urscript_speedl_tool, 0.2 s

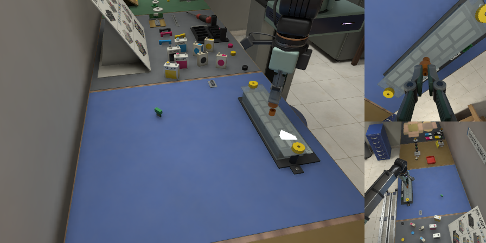R 222 375 512, 0 100 0, 51 0 86, 8. Base. Camera 480, -2 66 75, 100 2 0

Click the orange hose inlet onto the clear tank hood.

speedl(in_tool([0.002, -0.001, 0.009, 0.00, 0.00, 0.00]), a=5)
rq_move(239)
set_base([0.000, 0.000, 0.00])
